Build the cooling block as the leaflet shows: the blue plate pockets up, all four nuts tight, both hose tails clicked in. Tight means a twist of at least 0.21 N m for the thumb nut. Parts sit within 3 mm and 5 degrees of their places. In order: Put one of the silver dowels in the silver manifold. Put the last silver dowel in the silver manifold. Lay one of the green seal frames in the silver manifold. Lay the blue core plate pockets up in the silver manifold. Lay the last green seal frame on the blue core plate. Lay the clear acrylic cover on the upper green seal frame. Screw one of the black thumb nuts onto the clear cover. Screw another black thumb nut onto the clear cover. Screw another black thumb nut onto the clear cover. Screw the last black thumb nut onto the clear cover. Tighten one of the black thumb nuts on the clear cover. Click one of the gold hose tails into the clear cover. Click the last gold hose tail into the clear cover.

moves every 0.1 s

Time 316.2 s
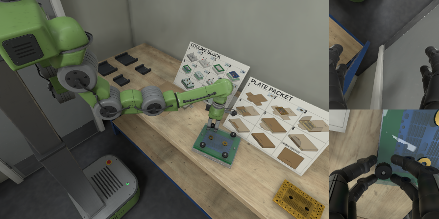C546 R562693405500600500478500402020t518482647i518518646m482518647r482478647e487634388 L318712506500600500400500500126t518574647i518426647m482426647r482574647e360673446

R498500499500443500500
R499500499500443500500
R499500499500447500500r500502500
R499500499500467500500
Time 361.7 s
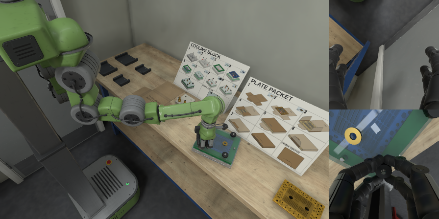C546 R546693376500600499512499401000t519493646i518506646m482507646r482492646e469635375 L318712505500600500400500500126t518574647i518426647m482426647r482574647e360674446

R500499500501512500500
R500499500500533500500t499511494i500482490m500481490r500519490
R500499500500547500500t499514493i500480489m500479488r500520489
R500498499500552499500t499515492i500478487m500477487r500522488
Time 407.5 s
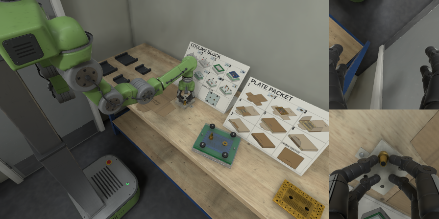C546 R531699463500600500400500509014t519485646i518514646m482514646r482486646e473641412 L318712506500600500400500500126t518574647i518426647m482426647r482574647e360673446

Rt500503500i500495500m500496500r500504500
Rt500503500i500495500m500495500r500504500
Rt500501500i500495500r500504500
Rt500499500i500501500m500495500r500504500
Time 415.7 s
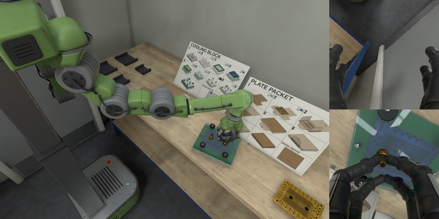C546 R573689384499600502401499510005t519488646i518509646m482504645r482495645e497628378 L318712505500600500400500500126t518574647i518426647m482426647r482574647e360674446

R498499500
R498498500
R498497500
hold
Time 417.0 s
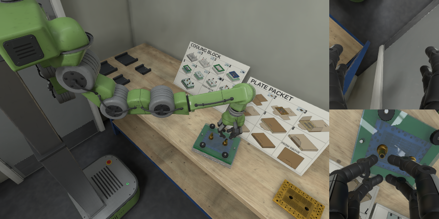C546 R573679384500600502401500510019t519481646i518516646m482512646r482487645e496626378 L319712505500600500400500500126t518574647i518426647m482426647r482574647e360674446

R489462499499500500500t499482501i500519501m500523501r500478501
R483459498t499482501i500520501m500522501r500478501
R478461499499500500500t500489500i500514500
R476467499t500496500
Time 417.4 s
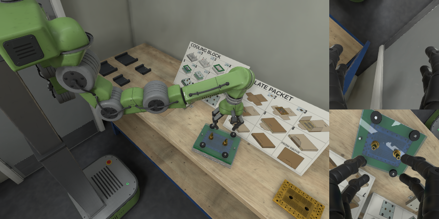C546 R565663383501600501401501510059t518461647i518536647m482536647r482464647e491620378 L319712505500600500400500500126t518574647i518426647m482426647r482574647e360674446

R478473499499500501500
R482478499
R487484499
R491489499499500501500
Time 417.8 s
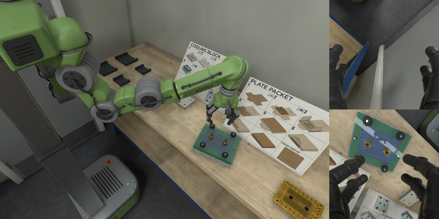C546 R559654383501600500401501510060t518462647i518538647m482538647r482462647e485615378 L318712505500600500400500500126t518574647i518426647m482426647r482574647e360674446

hold
R498498500
hold
hold
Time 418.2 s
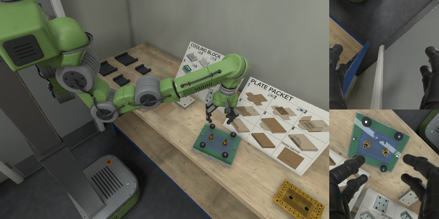C546 R558653383501600500401501510060t518462647i518538647m482538647r482462647e484614378 L319712505500600500400500500126t518574647i518426647m482426647r482574647e360674446

hold
hold
hold
hold
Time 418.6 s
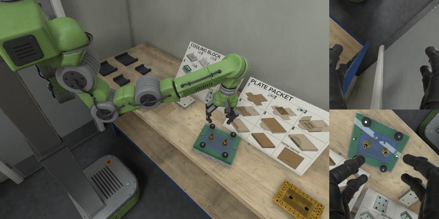C546 R558653383501600500401501510060t518462647i518538647m482538647r482462647e484614378 L319712505500600500400500500126t518574647i518426647m482426647r482574647e360674446

hold
hold
hold
hold
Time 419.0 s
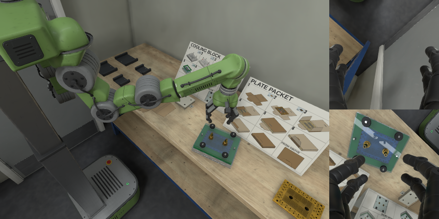C546 R558653383501600500401501510060t518462647i518538647m482538647r482462647e484614378 L319712505500600500400500500126t518574647i518426647m482426647r482574647e360674446

done
